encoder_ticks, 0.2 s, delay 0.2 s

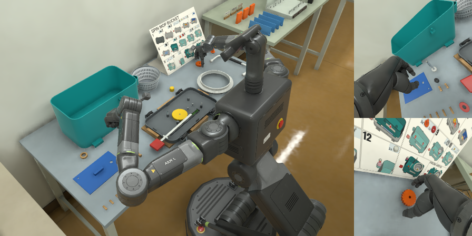R joints 94 46 -116 46 -99 36 -134, 670 -515 726, 0 0 -100, 87 -50 0, 80, tips 15 -1 125, 24 93 125, 6 94 125, -10 40 66, -22 39 59. L joints 91 81 -70 127 69 -75 48, 447 329 924, 0 0 -100, -100 -1 0, 8, tips 15 -31 124, 15 -64 126, 7 -44 74, -10 -40 66, -21 -39 59. Torso joints 194. Base. Camera -299 823 1848, 46 -53 -71, -75 -66 0
3113,2566,724,2573,923,2459,521,80,15,-1,125,24,93,125,6,94,125,-10,40,66,-22,39,59,3080,2973,1247,3494,2837,1198,2597,8,15,-31,124,15,-64,126,7,-44,74,-10,-40,66,-21,-39,59,194,0,0,2048

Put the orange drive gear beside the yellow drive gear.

3097,2559,725,2561,923,2446,524,65,15,6,125,24,85,125,6,86,125,-10,40,66,-21,39,59,3080,2973,1247,3494,2838,1198,2597,9,15,-30,125,15,-62,126,7,-44,74,-10,-41,66,-21,-40,59,194,0,0,2048
